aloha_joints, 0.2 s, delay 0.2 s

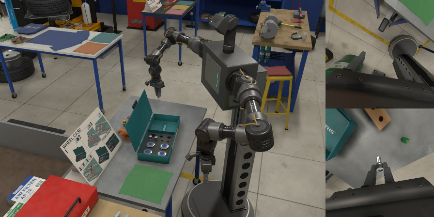R joints 89 74 -123 108 -62 -7 -92, 337 -513 985, -10 0 -100, 56 -83 -6, 20. L joints 94 77 -111 130 -76 -10 126, 330 451 1071, 0 0 -100, -26 -97 0, 79. Torso joints 933. Base. Camera 773 1464 2168, -19 -82 -54, -97 24 -2
[1.643, 1.345, -1.936, 2.265, -1.331, -0.171, 2.201, 0.72, 1.549, 1.289, -2.151, 1.883, -1.076, -0.126, -1.610, 0.18, 0.933, 0.000, 0.000, 0.000]

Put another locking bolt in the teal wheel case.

[1.642, 1.345, -1.936, 2.264, -1.331, -0.171, 2.200, 0.72, 1.516, 1.337, -2.157, 2.096, -1.022, -0.310, -1.790, 0.00, 0.933, 0.000, 0.000, 0.000]
